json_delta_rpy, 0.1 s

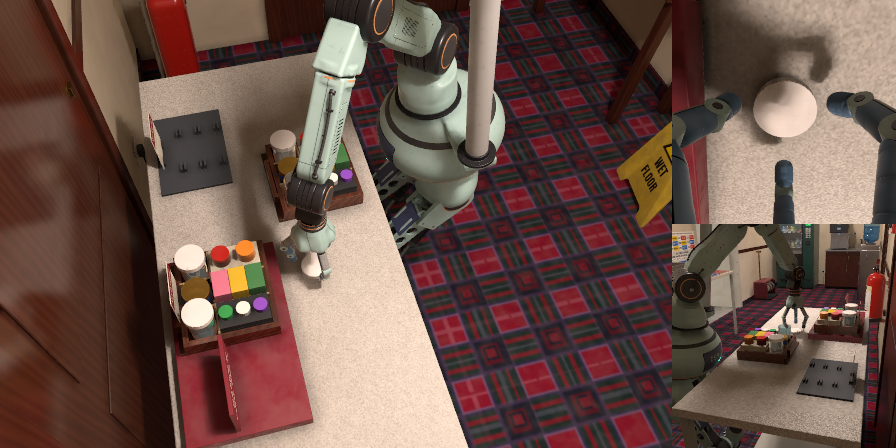R 317 348 45, 0 0 -100, -95 30 -1, 78, tips 0 -47 147, 41 24 147, -40 23 146. Base. Camera 432 1053 1260, -13 -54 -83, -97 23 0

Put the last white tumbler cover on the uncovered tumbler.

{}
